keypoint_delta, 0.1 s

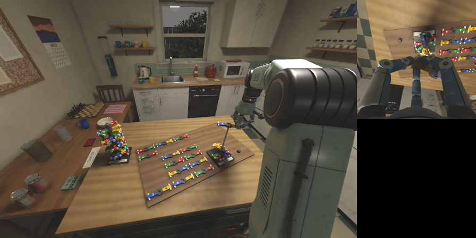R 328 393 507, 1 100 0, -98 1 19, 13, tips 0 -15 144, 14 7 144, -12 7 144. Base. Head -25 35. Camera 1573, 0 57 82, 100 0 0

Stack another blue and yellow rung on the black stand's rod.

R499505500487500503513500497t500517490i474488482m526488481 B500500500 E501500
